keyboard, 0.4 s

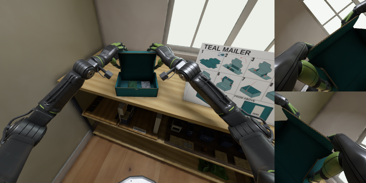R 83 283 548, -39 61 69, -34 -79 51, 87, tips 14 -5 125, 21 97 126, 4 98 125, -13 98 122, -27 96 107. L -84 282 553, 41 62 67, -36 79 -50, 88, tips 15 5 125, 21 -97 126, 4 -98 125, -13 -98 122, -28 -99 105. Base. Camera 1321, 0 70 72, 100 0 0

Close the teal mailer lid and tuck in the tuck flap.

R> f15 s24 i10 l1 x15 thumb -1 7 1 index 0 -3 1 middle 0 -1 0 ring 0 -5 0 little 0 -1 0 L> d1 f16 s24 i10 j1 x15 thumb 0 -7 1 index 0 4 1 middle 0 2 0 ring 0 6 0 little 0 5 1
